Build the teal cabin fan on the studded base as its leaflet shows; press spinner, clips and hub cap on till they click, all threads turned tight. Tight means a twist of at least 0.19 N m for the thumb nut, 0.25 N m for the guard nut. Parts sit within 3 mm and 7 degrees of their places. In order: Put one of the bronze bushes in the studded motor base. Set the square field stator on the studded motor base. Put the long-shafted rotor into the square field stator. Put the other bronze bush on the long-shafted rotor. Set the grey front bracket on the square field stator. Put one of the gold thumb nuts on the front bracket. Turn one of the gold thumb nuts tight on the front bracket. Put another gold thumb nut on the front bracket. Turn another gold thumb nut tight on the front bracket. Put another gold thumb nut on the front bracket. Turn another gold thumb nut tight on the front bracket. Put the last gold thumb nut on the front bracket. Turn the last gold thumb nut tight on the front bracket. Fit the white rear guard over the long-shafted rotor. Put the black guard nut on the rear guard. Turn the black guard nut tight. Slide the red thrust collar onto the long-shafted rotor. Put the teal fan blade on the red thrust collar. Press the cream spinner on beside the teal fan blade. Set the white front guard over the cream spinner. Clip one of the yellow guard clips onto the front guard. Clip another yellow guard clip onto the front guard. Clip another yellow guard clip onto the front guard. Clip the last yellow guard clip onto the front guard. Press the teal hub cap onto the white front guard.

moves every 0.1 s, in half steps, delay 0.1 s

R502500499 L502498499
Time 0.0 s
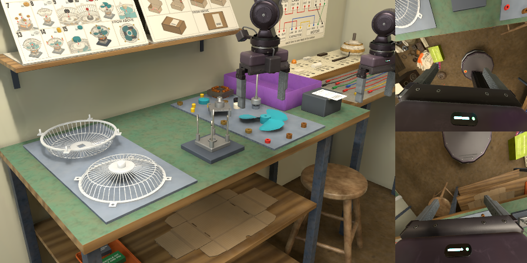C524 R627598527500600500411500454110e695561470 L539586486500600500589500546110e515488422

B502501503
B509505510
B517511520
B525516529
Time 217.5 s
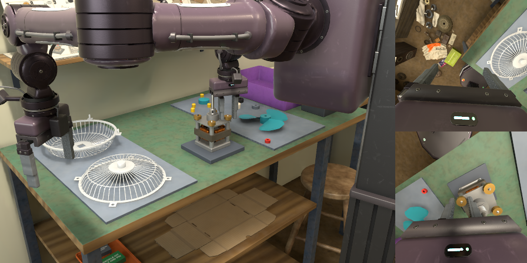C524 R522619543501600500408501462031e569506580 L424601429500600500528500596110e475520377

hold
R502498501499500502469
hold
hold
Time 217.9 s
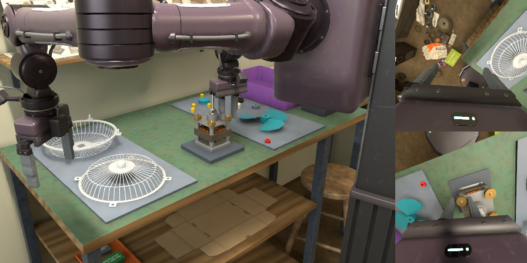C524 R522619543500600500412500453031e569505580 L424601429500600500528500596110e475520377

hold
hold
hold
R504500501500508500500
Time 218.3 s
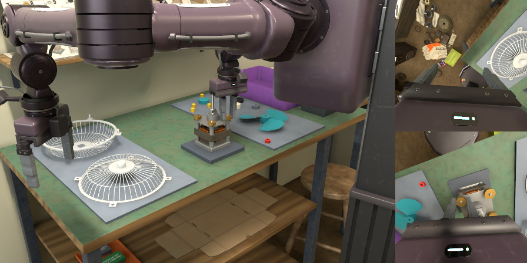C524 R521619543500600500412500453024e570505580 L424601429500600500528500596110e475520377

R504500501501548498500
R504500501501588498500
R504500501500604500500
R504500501500606500500
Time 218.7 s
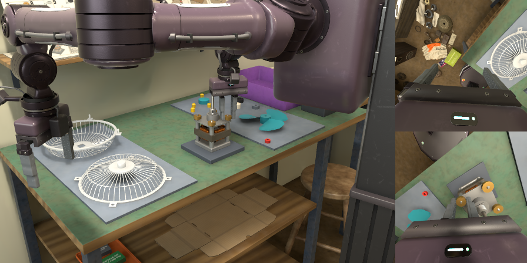C524 R521619543500600500401500487024e570508581 L424601429500600500528500596110e475520377

R504500501500608500500e503518505
R502500501500608500500
R502500501500608500500
R502500501500608500500
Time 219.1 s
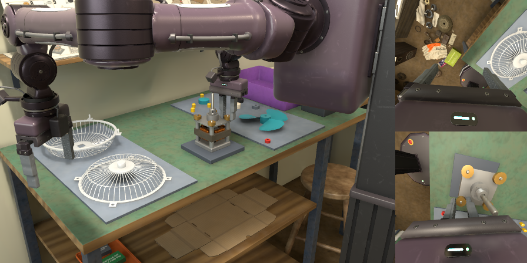C524 R522619543500600500424500564024e572512583 L424601429500600500528500596110e475520377

R502500501498608499500
R501500502498606499500e501516502
R501500502500606500500
R501500502500608500500
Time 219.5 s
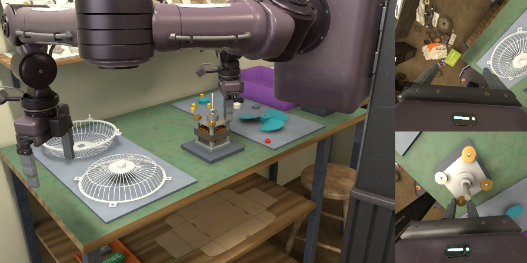C524 R522619543500600500496500600024e574517585 L424601429500600500528500596110e475520377

R501500502500608500500
R501500502500608500500e498514499
R501500502500608500500
R501500502500608500500
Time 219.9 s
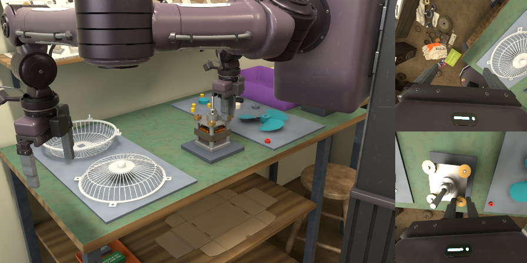C524 R522619542500600500571500570024e575521585 L424601429500600500528500596110e475520377

R503500503500608500500
R503500503500608500500e496496499
R503500503500608500500e491488495
R503500503501608498500
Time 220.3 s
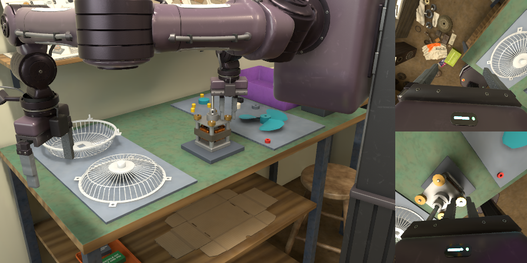C524 R521619542499600500600501494024e576523586 L424601429500600500528500596110e475520377

R503500503501608498500e499512502
R503500503500608500500e496496499
R503500503500608500500e496494499
R503500503500606500500
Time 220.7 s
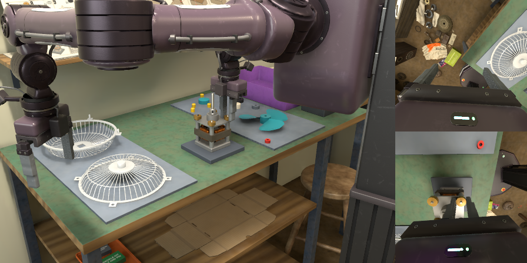C524 R521619542500600500563501422024e575524586 L424601429500600500528500596110e475521377

R503500503500608500500e496500499
R503500503498608499500e493490496
R503500503498608499500
R503500503500600500500e498510499
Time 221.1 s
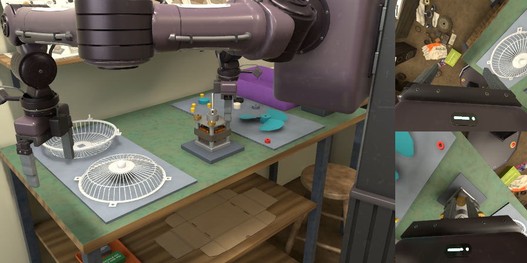C524 R521619543500600500485500401024e575523586 L424601429500600500528500596110e475521377

R504500501500562500500
hold
hold
hold
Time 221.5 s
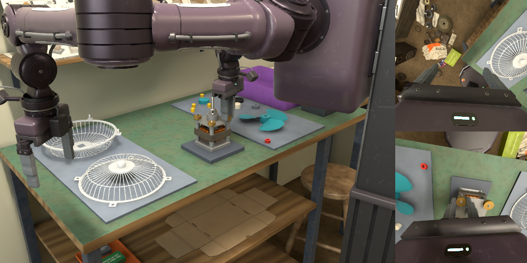C524 R521619543500600500440500420024e575525586 L424601429500600500528500596110e475520377

R504500501500500500510
R504500501500500500507
hold
hold
hold
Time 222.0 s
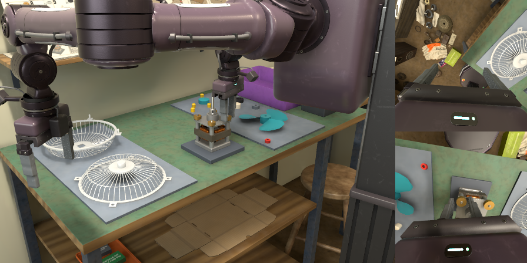C524 R522619543500600500440500420034e576525586 L424601429500600500528500596110e475520377

hold
R502500501500476500500
R502500501500432500500
R502498501500404500500e491486495
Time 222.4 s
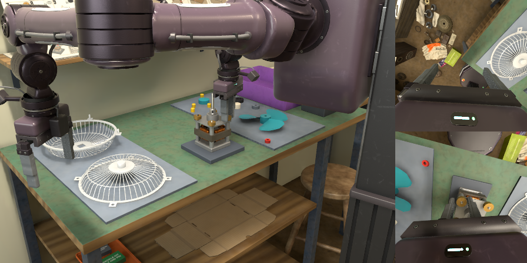C524 R521619543500600500453500412031e575524586 L424601429500600500528500596110e475520377

R504498501500398500500
R504498499500398500500e493484496
R504498499500396500500
R502500501500396500500e491480495
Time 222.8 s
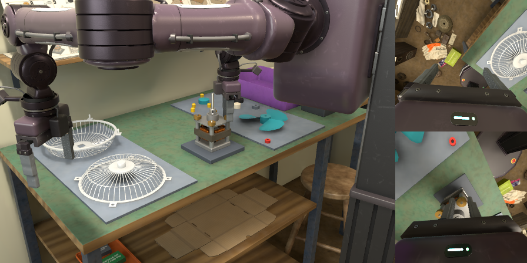C524 R522619543500600501530500405031e574521585 L424601429500600500528500596110e475521377

R502500501499396502500
R502498501499396502500
R504498501500396500500e492482493
R502500494498396499500
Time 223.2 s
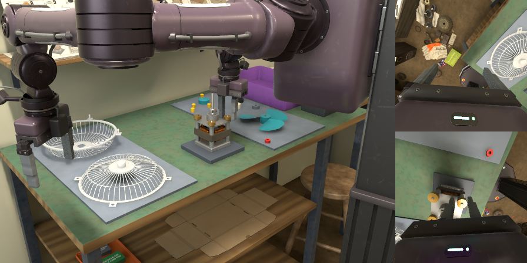C524 R522619543499600500589500455031e574517585 L424601429500600500528500596110e475520377

R501500496502396501500
R502500499502396501500e490480493
R504500501500396500500
R504500501500396500500
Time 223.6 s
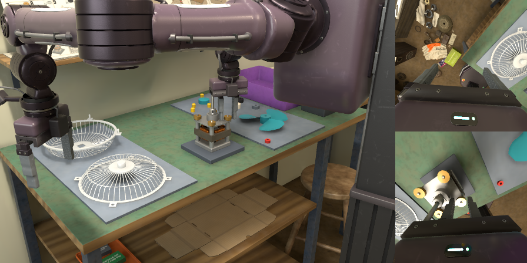C524 R521619543500600500594500533031e572513583 L424601429500600500528500596110e475521377

R503500503500396500500e490478491
R502498501499420502500
R502498499499464502500
hold
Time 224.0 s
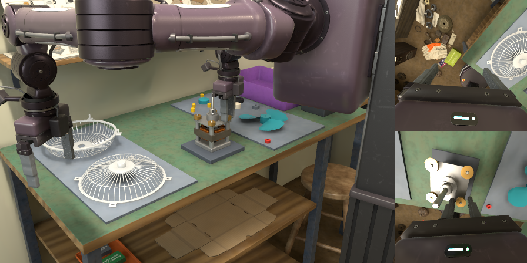C524 R521619543500600500554500584031e571509581 L424601429500600500528500596110e475521377

R504500501500500500500
R504500501500500500469
hold
hold
hold
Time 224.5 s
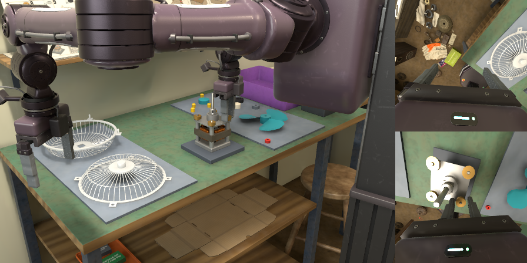C524 R522619543500600500553500585030e571509582 L424601429500600500528500596110e475521377

hold
hold
R504498501500524500500
R504498501500568500500
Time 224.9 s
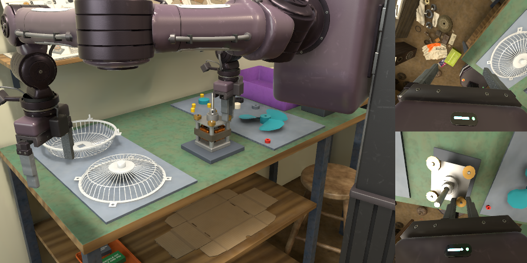C524 R521619543500600500556501583024e571509582 L424601429500600500528500596110e475521377

R504498501501596498500e502516507
R504498501501602498500
R504498501500604500500
R503500503494608498500e507522506
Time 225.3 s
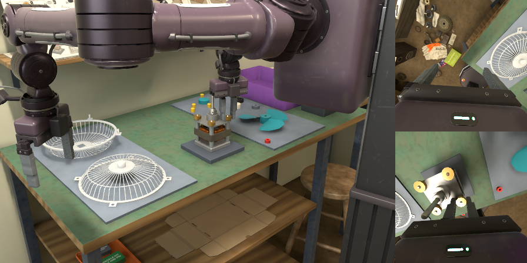C524 R521619542499600503596500528024e571512583 L424601429500600500528500596110e475520377

R503500503496606499500
R503500503501606498500
R505500504501604498500e499518502
R505500504501604498500
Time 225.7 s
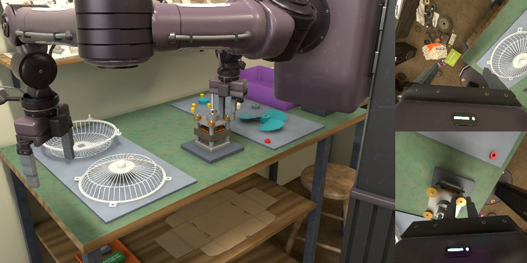C524 R521619542499600500586501449024e573517584 L424601429500600500528500596110e475520377

R505500504499582498500
R503500503500538500500
hold
hold
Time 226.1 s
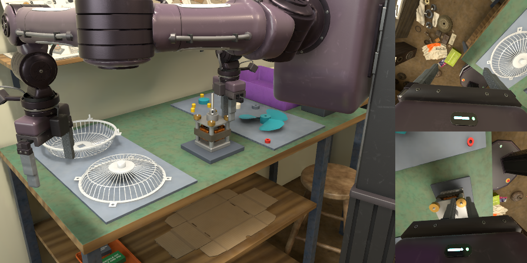C524 R522619543500600500554500416023e574520585 L424601429500600500528500596110e475520377

R500500500500500500500
hold
hold
R502500501500526500500e496498499
R502500501500550500500
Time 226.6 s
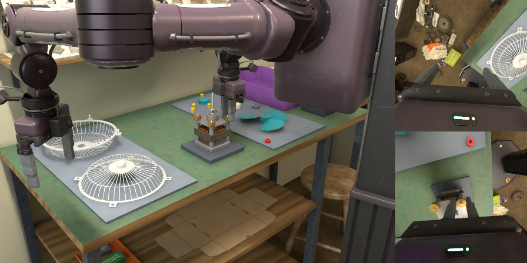C524 R522619543500600500553500415023e574520585 L424601429500600500528500596110e475520377

R499500502499536502500
hold
R501500502
R501500502502502501500
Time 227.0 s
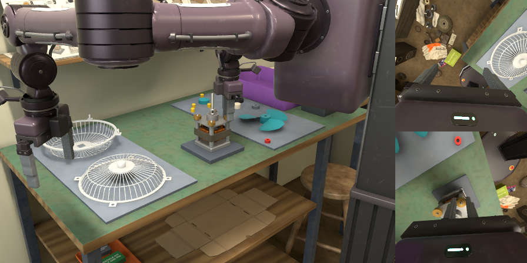C524 R522619543500600500532500405022e575521585 L424601429500600500528500596110e475520377

hold
hold
R501500502500528500500
R501500502500550500500
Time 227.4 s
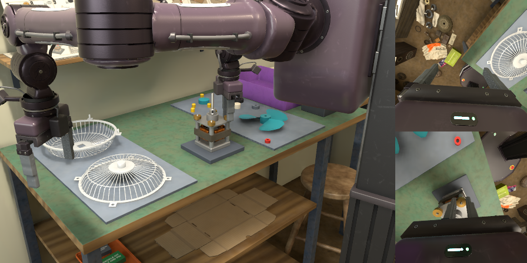C524 R522619543500600500531500405022e574521585 L424601429500600500528500596110e475520377

R501500502502538501500
hold
hold
hold
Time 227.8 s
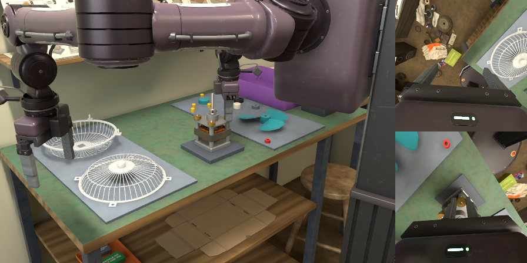C524 R522619543501600500508500400022e575522585 L424601429500600500528500596110e475520377

R501500502499502502510
R501500502499502502509
hold
hold
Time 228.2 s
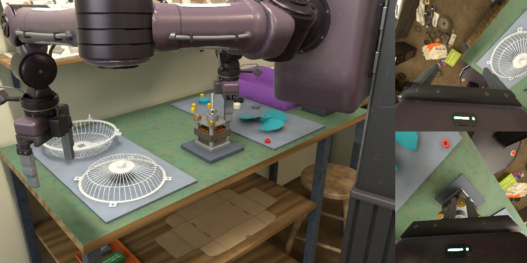C524 R522619543500600500507500400022e575522586 L424601429500600500528500596110e475520377

hold
hold
R502492499 L505496506500506500460
R502482499 L506492516499514498460
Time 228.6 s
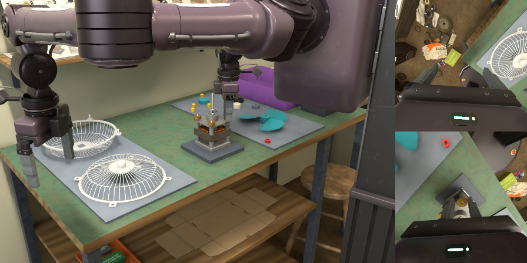C524 R522619543500600500506500400031e575522586 L424601429500600500529500596110e475520377

R506466508500504500529e506476500 L506484535497530495460e476478539
R512448522500514500500e520454502 L507476560495550494500e471462558
R523444542500522500500e543450504 L508472581496566493500e462454581
R535454564500528500500e565456506 L509470590492574491460e460452601
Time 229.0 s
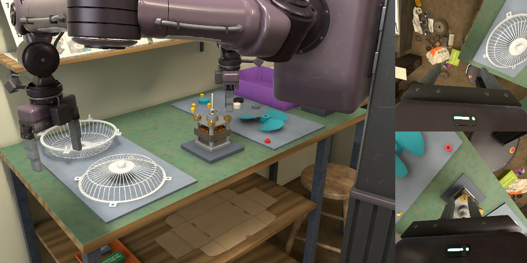C524 R523610546500600501499501400035e578517586 L424598439504600497556500583090e471516385

R543468581500532500500e577474508 L507472596490578493460e468446618
R546480586500532500500e581498509 L505476597490580493460e481442628
R547488589500532500500e577510506 L499480596489580495460e492448633
R546492591500532500500e570514502 L495486594488580497460e501466632
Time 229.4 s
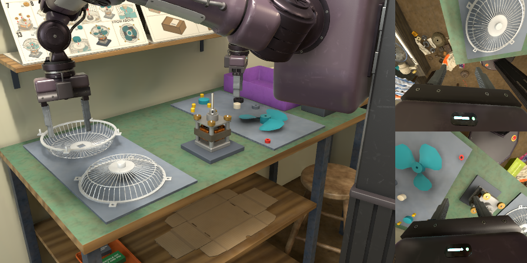C524 R532604564500600500475500403060e596511588 L425592461505599487593500536066e464504409

R545494588501532498500e563516500 L491494595490580499461e508484631
R545494588501532498500e553516497 L487504596489580501500
R545494588500532500500e545516494 L481514594489580503500
R543494588502532501500e539512495 L477524593490580505500e521528606
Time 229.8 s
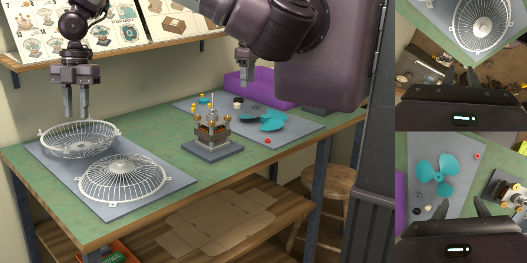C524 R542603585500600499452500412060e612515588 L422592483495597477597499474030e466499437

R545496588502532499500 L472534588490580507500
R543494588502532499500 L468542582491580510500e517548576
R540494583502530501500 L461552578493582510500e506566552
R535496573502528501500 L458564567495580511500e495576530
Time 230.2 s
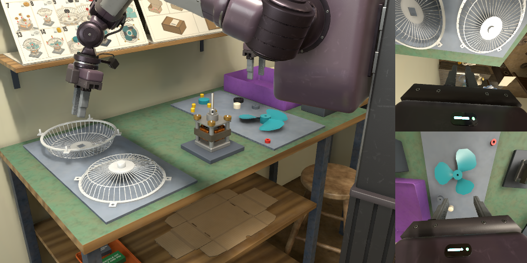C524 R552602605500600500432500427060e621518586 L416600503475595479563499423020e471505457

R527496556501520498500 L458570552497576512500e490572507
R519496535501510498500 L458570536499570512500e484564489
R512496516 L465558519501556511500e483552480
R505496504 L476540505502538507500e487538482
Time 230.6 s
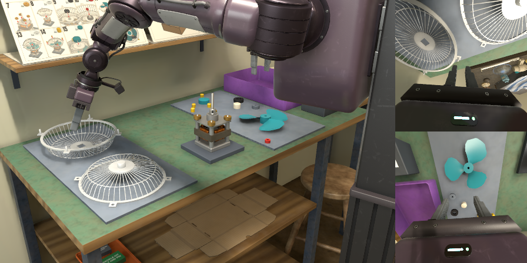C524 R557602616500600499423500436060e623519586 L407616515460592494512499401020e469520460

L488522499501520502500e491528487
L495506496501506502500e499512498
L499500496e501504502
hold
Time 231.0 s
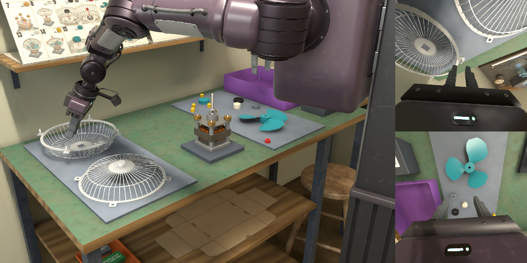C524 R558602617501600500423500436060e623519585 L404620516458591500499500400020e467525456

hold
hold
L500498494
R500496494 L500498494
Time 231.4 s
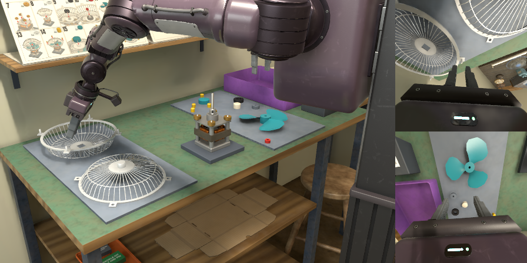C524 R558602617501600500423500436060e623519585 L404620516458591500499500400020e467525456

R498496493 L498498491
hold
hold
R501498496
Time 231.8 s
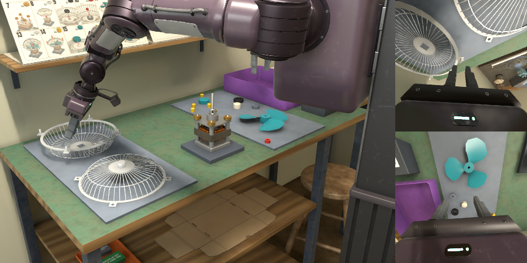C524 R557601616501600500423500436060e622519586 L404620515458591500499500400020e466525455

R501498496
L501504498
L494514498
L488528497e510540515
L483540495e513552520
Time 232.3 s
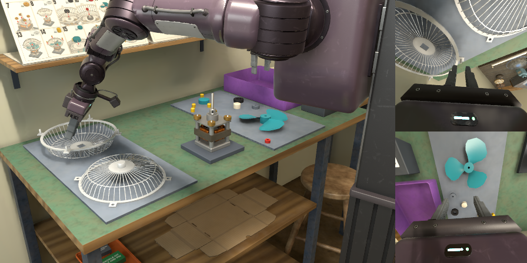C524 R557601616500600500423500436060e623519586 L403621515458591500499500400020e467526456

L481542494
L486532498
L492520498
hold
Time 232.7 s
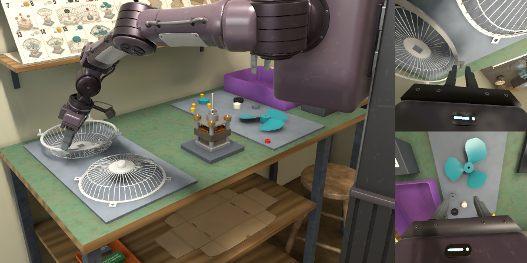C524 R557601616501600500423500436060e622518586 L399630515458591500499500400020e469535460

hold
hold
L502498494500502500480
hold
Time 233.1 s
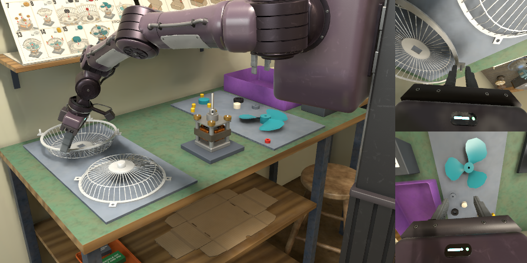C524 R557601616500600500423500436060e623518586 L399631516458591500499500400020e470537461

hold
hold
hold
hold
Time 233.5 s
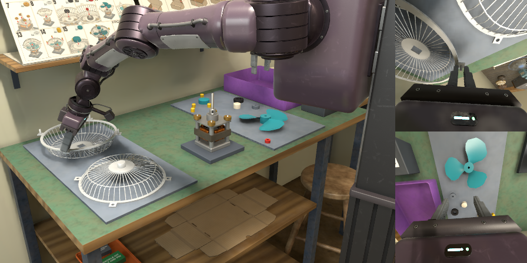C524 R557601616500600500423500436060e622518586 L399631516458591500498499400006e470536461

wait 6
L504498495
L506498495
hold
hold
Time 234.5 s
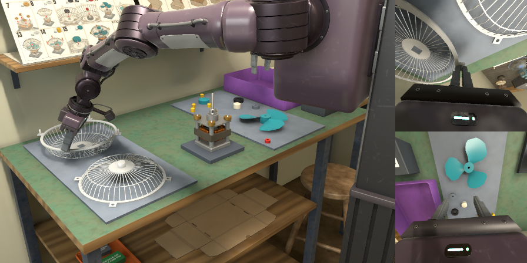C524 R557601616501600500423500436060e623518586 L399631515458591500498500400005e470536461

L503484497
L505468497
L522446502
L543432508e484458477
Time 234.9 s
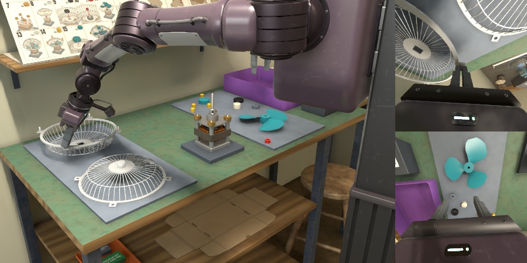C524 R557602616501600500423500436060e623518586 L400627516458591500498499400005e469534460

L560422515e488458476
L572422519502504499500
L576422524502522499500
L578424527502540499500
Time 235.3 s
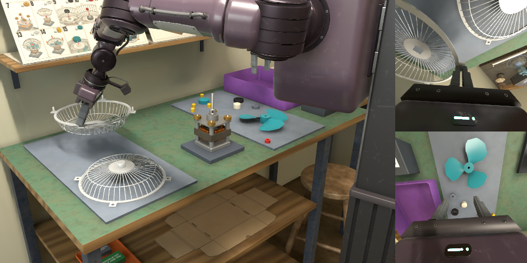C524 R557601616500600500423500436060e623519585 L413610520458591502494499400005e465523453

L580428527502552499500
L581428530502560499500
L583428530501562498500
L587428532501562498500
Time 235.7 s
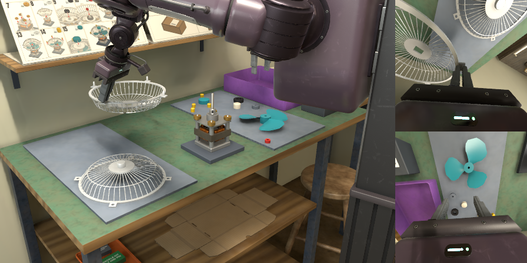C524 R557601616501600500423500436060e622519586 L431594527462591519454500411005e464511443

L589432530502564499500e507460477
L589434530502564499500
L592436529501562498500
L595442530501562498500
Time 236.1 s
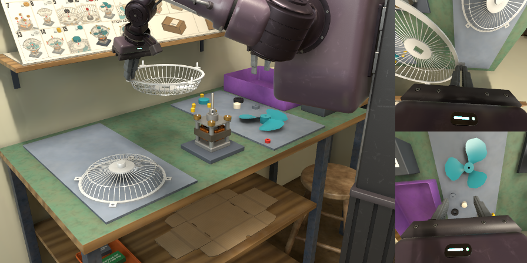C524 R557601616501600500423500436060e622519586 L450580534475591534418499443005e465502437

L599454531501564498500
L603470532501562498500
L595496530501556498500
L581518524501550498500
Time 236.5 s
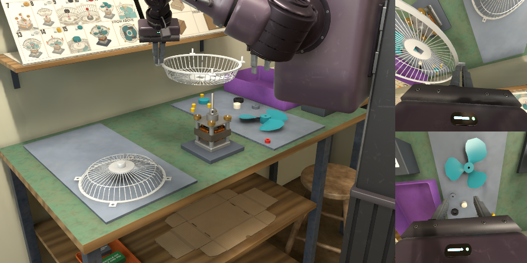C524 R557601616500600500423500436060e622519586 L472572541493591541401499487005e467497438

L551528511501534496500
L522524502503518497500
L507514496
hold
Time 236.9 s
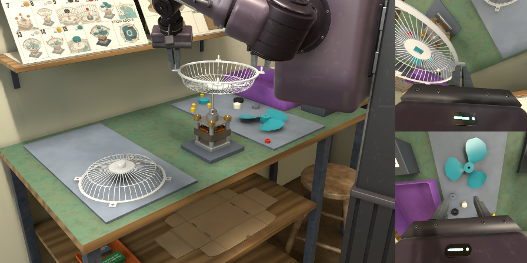C524 R557602616501600500423500436060e622519586 L482577544504591542400500509005e467500442

L501498496
hold
L501498498499500498500
hold
